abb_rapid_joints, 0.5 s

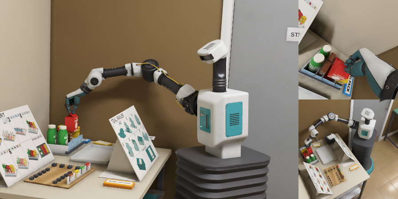R joints -23 121 61 -66 38 -158, 529 -629 1066, 7 -7 -100, 78 -62 9, 0, tips 14 39 125, 23 52 126, 6 54 125, -10 42 56, -22 42 51. Torso joints 286. Base. Camera 1164 1502 1470, -46 -88 -14, -89 45 5
MoveAbsJ [-23.2,121.0,61.2,-66.2,38.4,-158.2], vmax, fine, tool0;
g_MoveTo 0.0;
Set_thumb [14.0,39.2,124.8];
Set_index [22.6,52.4,125.8];
Set_middle [5.5,53.6,125.3];
Set_ring [-9.7,42.5,56.1];
Set_little [-22.0,42.1,50.8];
Set_torso [285.6];
Set_base [0.0,0.0,0.0];

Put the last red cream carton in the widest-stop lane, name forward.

MoveAbsJ [-30.9,121.9,62.0,-70.7,31.9,-149.0], vmax, fine, tool0;
Set_thumb [17.0,59.9,117.2];
Set_index [21.0,41.5,121.5];
Set_middle [5.2,44.3,120.5];
Set_ring [-9.8,42.6,56.0];
Set_little [-21.7,42.1,50.7];
